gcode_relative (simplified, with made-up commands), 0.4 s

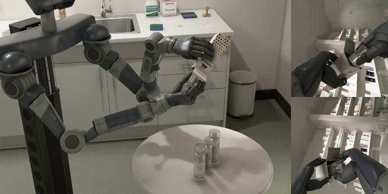R 597 222 1219, 14 79 59, 99 -17 0, 35, tips 15 22 124, 24 71 126, 6 73 125, -10 40 62, -21 39 56. L 610 283 1279, 78 50 -38, -63 55 -55, 49, tips 15 -12 124, 21 -76 125, 5 -77 125, -14 -78 121, -27 -82 109. Camera 1377 -987 1879, -58 68 -46, 77 64 -3

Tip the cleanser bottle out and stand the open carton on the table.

T1 G91 G1 X0.7 Y-8.3 Z-3.9 A-9.1 B-1.3 C-4.0 S20.9
T1 M100 (thumb) -0.8 2.2 -0.3
T1 M100 (ring) 0.1 -0.1 -1.8
T1 M100 (little) -0.5 0.1 -2.1
T2 G91 G1 X5.2 Y-0.8 Z-14.5 A-8.5 B3.3 C-1.3 S34.3
